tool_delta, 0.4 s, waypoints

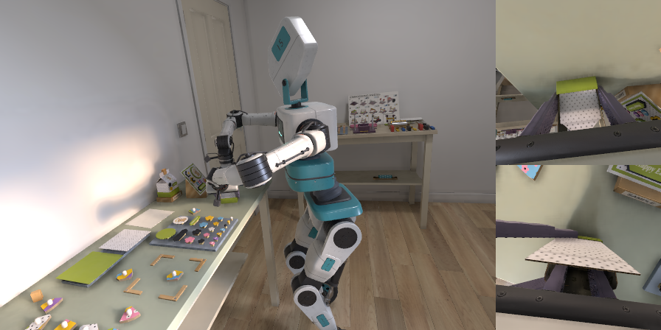R -141 508 1209, 0 100 1, 6 -1 100, 35. L -152 497 1185, 4 64 77, -100 0 6, 76. Base. Camera 1377, -4 29 96, 99 12 0

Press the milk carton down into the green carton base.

R500498508501500500501 L501501500500501500496
